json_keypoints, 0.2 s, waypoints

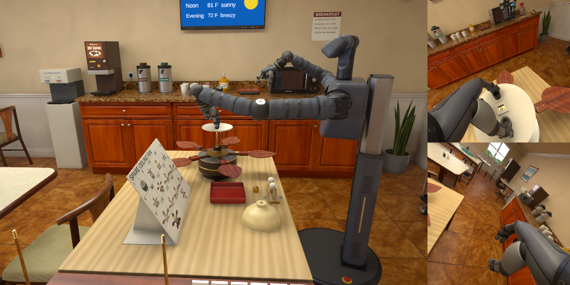R 521 -371 1177, 17 0 -98, 98 0 17, 44, tips 15 17 124, 24 76 126, 6 77 126, -10 41 66, -22 39 60. L 631 206 1045, -34 -10 -93, -29 96 0, 88, tips 15 3 125, 23 -100 126, 6 -100 126, -10 -43 56, -22 -42 51. Base. Camera 90 1589 1437, 36 -88 -32, -93 -37 -1
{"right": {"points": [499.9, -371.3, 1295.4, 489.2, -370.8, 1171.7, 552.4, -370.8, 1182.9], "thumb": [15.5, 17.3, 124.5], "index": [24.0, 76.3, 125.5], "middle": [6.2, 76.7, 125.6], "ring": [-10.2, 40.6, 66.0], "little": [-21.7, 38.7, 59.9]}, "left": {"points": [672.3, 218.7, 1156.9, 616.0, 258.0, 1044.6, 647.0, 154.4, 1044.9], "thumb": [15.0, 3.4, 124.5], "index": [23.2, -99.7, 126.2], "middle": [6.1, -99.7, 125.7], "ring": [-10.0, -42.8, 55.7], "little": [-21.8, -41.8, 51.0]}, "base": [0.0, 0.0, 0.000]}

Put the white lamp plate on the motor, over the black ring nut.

{"right": {"points": [499.3, -371.3, 1295.8, 488.6, -370.8, 1172.0, 551.9, -370.9, 1183.3], "thumb": [16.2, 17.1, 124.7], "index": [24.0, 75.6, 125.8], "middle": [6.2, 76.1, 126.0], "ring": [-10.2, 40.7, 65.4], "little": [-21.5, 38.7, 59.9]}, "left": {"points": [671.9, 218.5, 1158.3, 617.7, 250.6, 1046.0, 644.5, 161.3, 1046.3], "thumb": [16.2, -19.8, 125.5], "index": [20.9, -89.5, 128.3], "middle": [7.2, -86.3, 125.5], "ring": [-10.1, -43.0, 55.3], "little": [-21.2, -40.9, 51.8]}}
